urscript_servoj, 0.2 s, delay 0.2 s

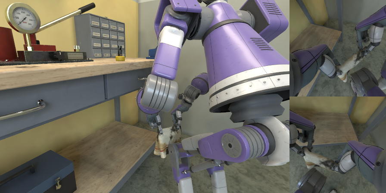R joints 87 15 -123 109 -164 62 -62, 238 73 526, -40 19 -90, 90 24 -36, 3, tips 18 28 125, 17 46 124, 6 45 63, -11 43 56. L joints -9 23 0 122 31 -56 15, 212 182 527, -34 -34 -88, -93 1 36, 2, tips 12 -28 124, 18 -46 124, 7 -45 63, -10 -43 56. Torso joints 288. Camera -492 464 939, 93 -25 -27, -26 -97 1
servoj([1.5112, 0.2623, -2.1407, 1.9007, -2.8699, 1.0797, -1.0878]) # right
rq_move(247) # right
set_thumb([0.018, 0.028, 0.125]) # right
set_index([0.017, 0.046, 0.124]) # right
set_middle([0.006, 0.045, 0.063]) # right
set_ring([-0.011, 0.043, 0.056]) # right
servoj([-0.1536, 0.3949, -0.0026, 2.1219, 0.5457, -0.9827, 0.2621]) # left
rq_move(248) # left
set_thumb([0.012, -0.028, 0.124]) # left
set_index([0.018, -0.046, 0.124]) # left
set_middle([0.007, -0.045, 0.063]) # left
set_ring([-0.010, -0.043, 0.056]) # left
set_torso([0.288])

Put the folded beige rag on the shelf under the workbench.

servoj([1.5711, 0.2386, -2.1860, 1.9206, -2.8572, 1.0798, -1.0326]) # right
rq_move(255) # right
set_thumb([0.019, 0.063, 0.111]) # right
set_index([0.024, 0.018, 0.107]) # right
set_middle([0.006, 0.044, 0.064]) # right
servoj([-0.1530, 0.4230, -0.0135, 2.1433, 0.5418, -0.9777, 0.2955]) # left
rq_move(255) # left
set_thumb([0.019, -0.061, 0.111]) # left
set_index([0.024, -0.018, 0.107]) # left
set_middle([0.007, -0.044, 0.064]) # left
set_torso([0.275])
